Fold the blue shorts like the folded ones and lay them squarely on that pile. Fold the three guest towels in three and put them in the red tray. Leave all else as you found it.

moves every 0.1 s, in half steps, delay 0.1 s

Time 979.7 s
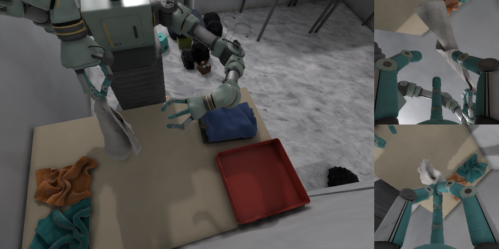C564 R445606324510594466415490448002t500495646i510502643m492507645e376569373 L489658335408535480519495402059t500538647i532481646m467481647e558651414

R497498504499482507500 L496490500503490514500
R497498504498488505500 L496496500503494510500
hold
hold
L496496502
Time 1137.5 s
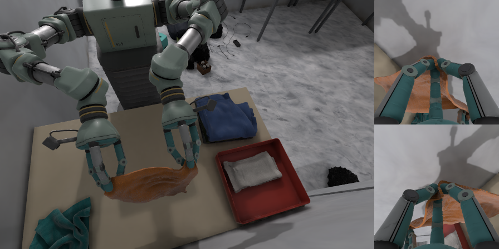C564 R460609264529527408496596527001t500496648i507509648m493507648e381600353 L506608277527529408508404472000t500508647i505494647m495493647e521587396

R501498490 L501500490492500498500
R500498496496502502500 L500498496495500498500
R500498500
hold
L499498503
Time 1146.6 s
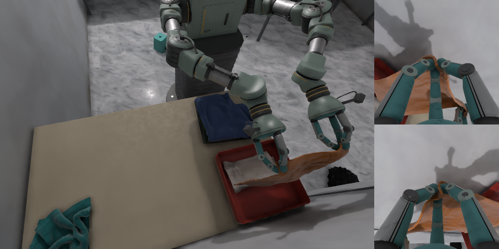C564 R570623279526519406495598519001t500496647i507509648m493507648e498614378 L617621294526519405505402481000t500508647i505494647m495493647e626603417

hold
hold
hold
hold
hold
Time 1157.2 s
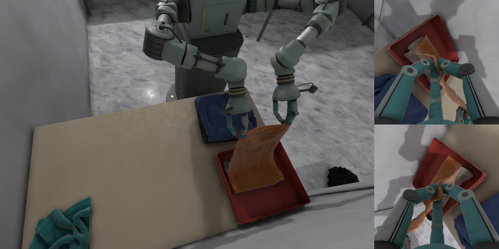C564 R559659318520564426483577562001t500495648i507509648m493507647e480607379 L606657332521564426517423439000t500508647i505494647m495493647e637596427

R506498474497500499500 L509498475
R505498472497500499500 L510498472496500500500
R507500471495500498500 L509498470
R507498471 L509500470497500499500
R507498471495500498500 L509500470496500497500
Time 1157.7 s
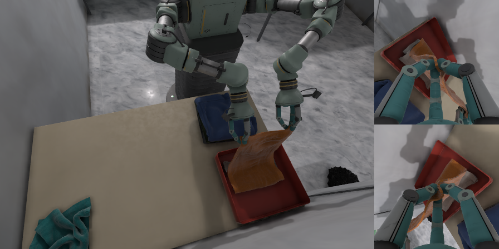C564 R561660312521562425483578560001t500495648i507509648m493507647e482610379 L608657326521562425517422440000t500508647i505494647m495493647e636599425

R507498471 L509498470495500498500
R508500473495500498500 L509500470495500498500
R510502472495500498500e520518496 L509502470495500498500
R507504471493500499500e522518495 L507506471493500499500
R507508471492500498500e522520495 L508510473492500498500
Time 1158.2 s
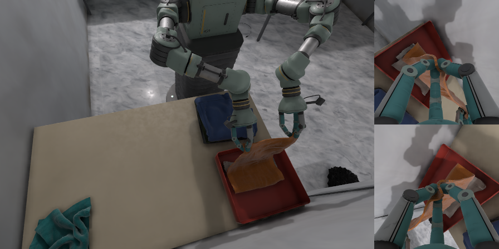C564 R563660305521559422484580557001t500495648i507509648m493507647e486613378 L610658318521560423516420442000t500508647i505494647m495493647e634603422

R507510471492500498500e522524495 L508512473492500498500
R508512473492500498500e522528495 L510512472492500498500
R508512473492500498500e521536493 L508514473492500498500
R508514473e524534494 L506514474
R507514476495500498500 L507516476495500498500
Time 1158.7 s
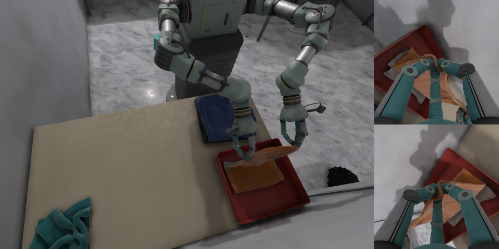C564 R565663298522555419486584553001t500495648i507509648m493507647e489617377 L613660311522555419515416447000t500508647i505494647m495493647e632609419

R506516478495500498500 L507516476495500498500
R506516478492500498500 L508518477495500498500
R506518478 L506518478493500499500
R506518478495500498500 L506518478492500498500
R505518479495500498500 L506520478
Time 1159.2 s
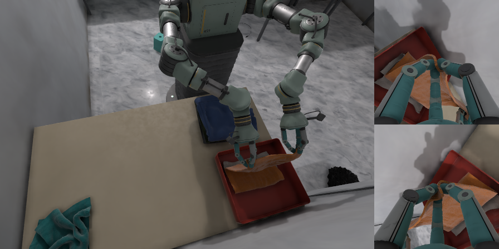C564 R566667292523551417487586549001t500495648i507509648m493507647e493623376 L614664305523552418514415450000t500508647i505494647m495493647e630615416

R506520481495500498500 L506520478495500498500e477532483
R506522481495500498500 L506520478495500498500
R506522481495500498500 L505522479495500498500
R506522481495500498500 L506524481495500498500
R506522481495500498500 L507522480495500498500
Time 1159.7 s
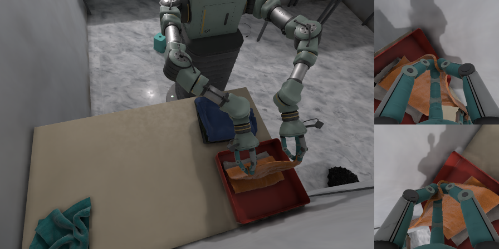C564 R568672286523547415488588546001t500495648i507509648m493507648e497629376 L616670299523548415513412454000t500508647i505494647m495493647e627621413

R506522481495500498500 L506522481495500498500
R506522481495500498500 L506522481
R504520482495500498500 L507522483495500498500
R504522482 L507524483
R504522482496500500500 L504524482
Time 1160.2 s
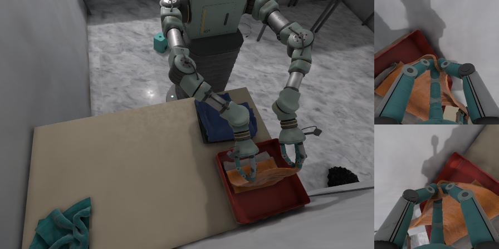C564 R570678281524544414489590543001t500495648i507509648m493507648e501636376 L617676294524545414512410457000t500508647i505494647m495493647e623629410

R505524484496500500500 L505524484497500499500
R504522482495500498500 L505524484495500498500
R505522484 L505524484
R503522485496500497500 L505524484495500498500
R505522488496500500500 L504522486
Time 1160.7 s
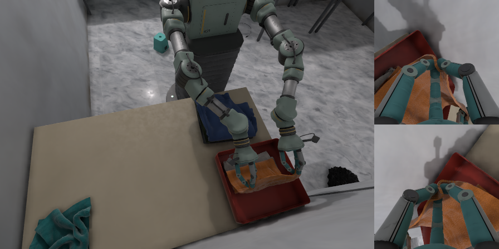C564 R571684276524541412489591540001t500495648i507509648m493507648e508643378 L619682288524542412511409460000t500508647i505494647m495493647e617638408

R501520490496500500500 L504520491
R502516495 L503516496497498499500
R499510498497500499500 L500510500
R499504503 L498504505497500499500
R497500506
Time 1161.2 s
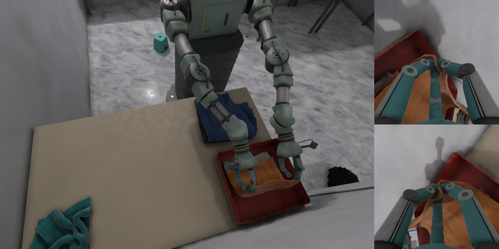C564 R572688272525540412489592538001t500495648i507509648m493507648e517649381 L620687284525540412511408462000t500508647i505494647m495493647e605648406

hold
hold
hold
hold
R495496512
R494496515503500501500 L497496515502500499500
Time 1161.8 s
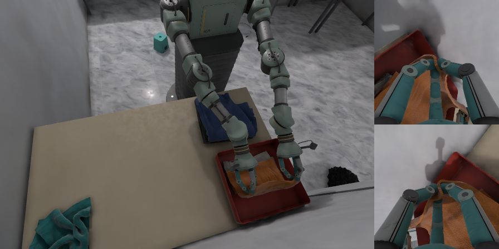C564 R572689271525539411489592538001t500496648i507509648m493507648e519650382 L620687284524539411511408462000t500508647i505494647m495493647e603649406

R492498518504500500500 L495496521504500500500
R490498524507500501500 L496498527507500501500
R490500528508500502500 L495500532508500502500
R489502531511500503500 L494502535511500503500
R489506531514500504500 L491504534514500504500
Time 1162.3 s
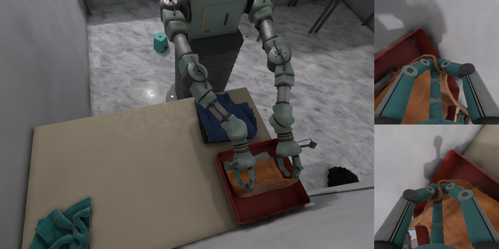C564 R571690274524543413489590541001t500495648i507509648m493507648e513648380 L619688286524543413511410459000t500508647i505494647m495493647e610645407

R489506531514500504500 L491508534516500505500
R489508531516500505500 L490510533516500505500
R489510531516500505500 L493510533516500505500
R491512530516500505500 L492510532516500505500
R492512527516500505500 L494510531516500505500
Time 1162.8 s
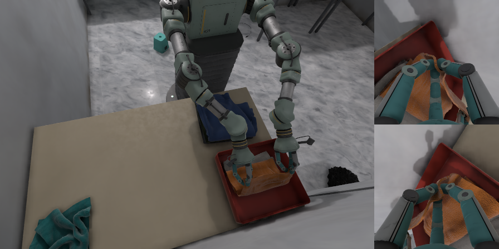C564 R570692280523553418486585551001t500495648i507509648m493507647e508645378 L618691292523553418514415449000t500508647i505494647m495493647e617640408

R494512526516500505500 L491514530516500505500
R491512525516500505500 L491516530516500505500
R492514527516500505500 L490514528516500505500
R491514525516500505500 L492514527516500505500
R493514524516500505500 L494514526516500505500
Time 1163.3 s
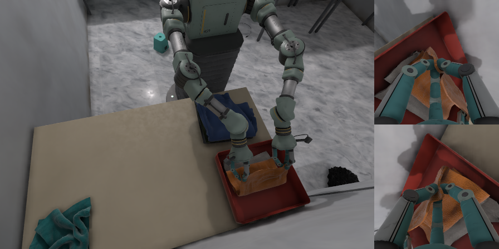C564 R568696285521563425483577561001t500495648i507509648m493507647e506643377 L616695298521564426517423439000t500508647i505494647m495493647e619637408

R493514524516500505500 L494516526516500505500
R493514524516500505500 L494516526515500503500
R493514524516500505500 L494516526515500503500
R492514523516500505500 L494516526515500503500
R495516523516500505500 L493516524515500506500
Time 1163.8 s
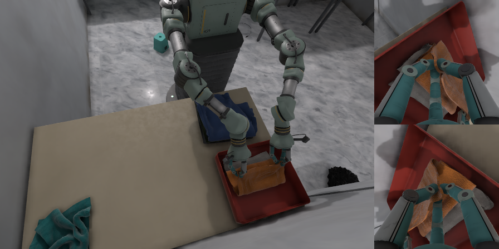C564 R567701289518573434481569570001t500495648i507508648m493506647e506642377 L615699303519573434519432430000t500508647i505494647m495493647e619637409

R494516522515500503500 L493518524515500506500
R495516521514500504500 L493518524515500506500
R494512519514500504500 L494516522514500504500
R496510518511500503500 L494512519513500502500
R496506514508500502500 L496506514
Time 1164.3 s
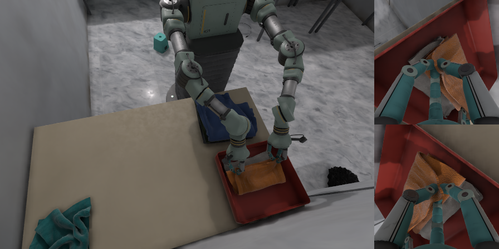C564 R566705293516581443479559578001t500495648i507508648m493506647e508643378 L614704307516581443522441422000t500508647i505494647m495493647e618638408

R496504509505500502500 L497502511505500502500
hold
hold
L499496507
hold
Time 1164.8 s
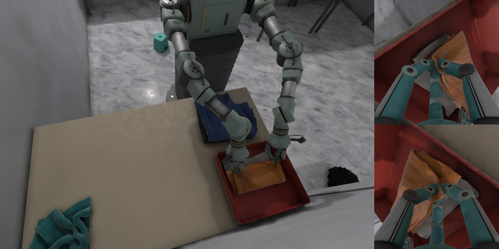C564 R566707294515583446478556580001t500495648i507508648m493506647e510643378 L613706308515583447523444420000t500508647i505494647m495493647e617639408

hold
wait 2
R498496508 L499496507
hold
R495496507
hold
